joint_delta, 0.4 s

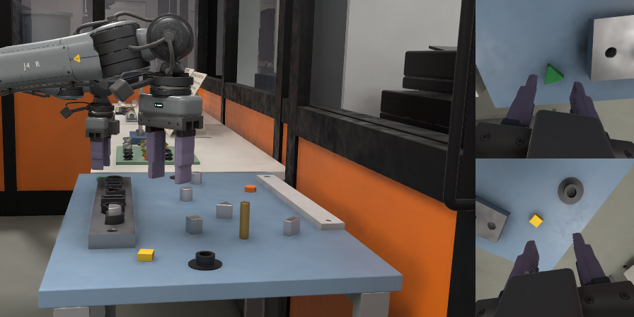R joints -8 -9 29 117 -12 -106 -50, 330 -376 152, 0 0 -100, 52 -86 0, 48. L joints -20 -2 4 108 0 -88 -30, 315 267 52, 0 0 -100, -44 -90 0, 46. Torso joints 587. Base. Camera 100 -1255 333, 36 92 -17, 93 -36 3

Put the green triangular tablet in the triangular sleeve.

R499501498500500501502500 L503501500469500528501500 B500500500
